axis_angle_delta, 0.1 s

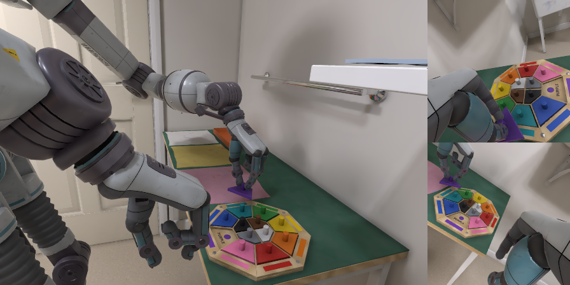R 332 -342 862, -1 1 -100, 100 -1 -1, 14, tips 22 33 153, 23 82 155, 9 54 93. L 564 -87 820, -6 -4 -100, -55 84 0, 0, tips 22 -43 153, 24 -71 155, 9 -56 79. Base. Camera 301 -633 1128, 28 91 -31, 96 -29 3

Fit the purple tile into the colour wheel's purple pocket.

right position: 0.0 0.0 0.0; rotation: 0.15 0.57 -0.81 0.2; gripper: 1.4; thumb: 0.0 0.0 0.0; index: 0.0 0.0 0.0; middle: 0.0 0.0 0.0
left position: -2.3 -2.9 0.1; rotation: -0.08 0.10 -0.99 8.9; thumb: 0.3 -1.1 -0.3; index: 0.2 1.0 -0.4; middle: 0.0 0.0 0.0
base: 0.0 0.0 0.0
